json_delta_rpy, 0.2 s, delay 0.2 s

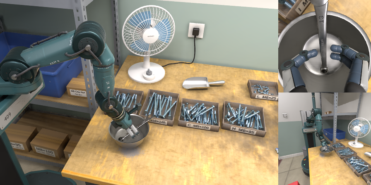R 514 179 36, 33 29 -90, 67 -74 1, 24, tips 0 -21 108, 10 17 109, -10 17 109. Camera 716 -532 802, -19 77 -61, 97 24 0

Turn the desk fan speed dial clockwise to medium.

{"arm": {"position": {"x": -0.4, "y": -0.3, "z": 3.5}, "grip": 0.27}}
